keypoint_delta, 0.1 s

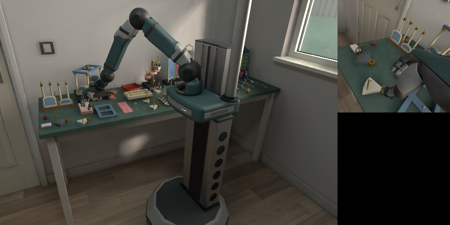R -466 585 1228, -22 94 -28, -77 0 64, 46, tips 15 17 124, 21 78 126, 4 77 126. Base. Camera 1479, 1 45 89, 100 -3 0

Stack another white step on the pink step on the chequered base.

R500530500503500497496500503t500499500i501501500 B500500500
